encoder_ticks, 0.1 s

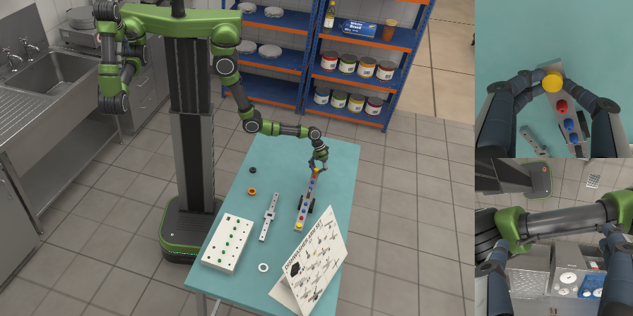R joints -4 81 128 -3 111 2, 253 -201 1659, 0 0 -100, 100 0 0, 126, tips 0 -75 146, 12 74 147, -12 74 147. L joints 94 17 69 30 -58 128, 94 755 946, -1 -1 -100, 62 79 -1, 21, tips 0 19 144, 12 -19 146, -12 -18 146. Torso joints 844. Base. Camera 1689 403 2451, -73 -5 -68, -9 100 3
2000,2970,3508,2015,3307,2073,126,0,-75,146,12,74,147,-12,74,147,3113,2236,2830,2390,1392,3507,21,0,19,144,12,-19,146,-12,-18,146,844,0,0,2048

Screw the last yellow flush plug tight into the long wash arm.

2000,2970,3508,2015,3307,2073,126,0,-75,146,12,74,147,-12,74,147,3127,2254,2806,2452,1329,3369,22,0,21,145,12,-21,146,-12,-20,146,844,0,0,2048
